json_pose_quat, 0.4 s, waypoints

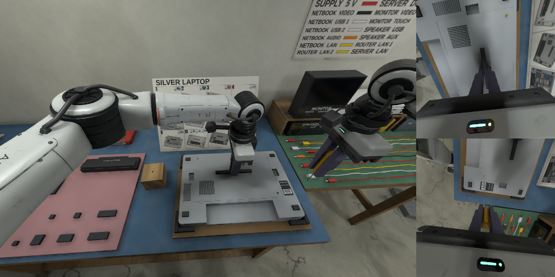R 397 -315 964, 0 0 -100, 100 5 0, 17. L 450 -91 878, 0 0 -100, 100 5 0, 11. Base. Head 0 45. Camera 150 0 1335, 71 0 -71, 0 -100 0
{"right": {"position": [0.397, -0.315, 0.964], "rotation": [0.000, -0.688, -0.726, -0.001], "gripper": 0.017}, "left": {"position": [0.450, -0.091, 0.878], "rotation": [0.001, -0.687, -0.726, 0.001], "gripper": 0.011}, "base": [0.000, 0.000, 0.000], "head": [-0.001, 0.785]}

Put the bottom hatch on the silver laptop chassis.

{"right": {"position": [0.398, -0.315, 0.963], "gripper": 0.000}, "left": {"position": [0.450, -0.091, 0.862], "rotation": [0.000, -0.688, -0.726, 0.000], "gripper": 0.000}}
